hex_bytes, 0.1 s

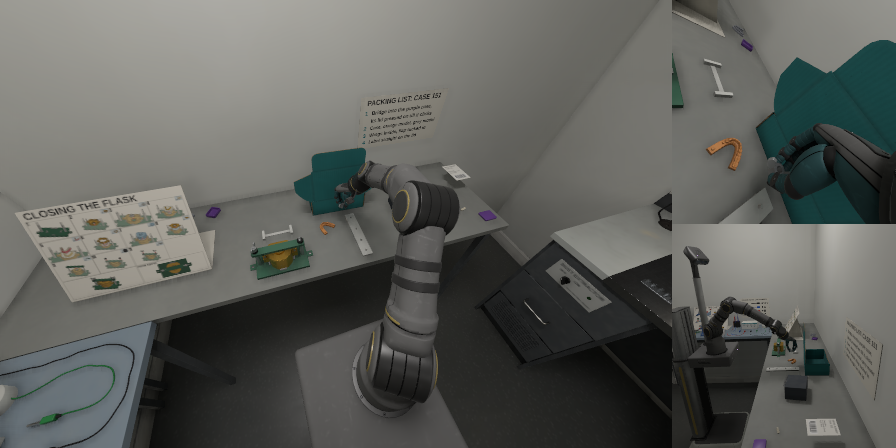R 25 583 622, 1 100 1, -67 0 74, 9, tips 13 28 104, 18 51 105, 3 49 105. Base. Camera 705, 0 74 67, 100 0 0

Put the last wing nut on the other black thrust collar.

8B782B7AE7F5804672FFF8008008008007F17FE800800800800800800
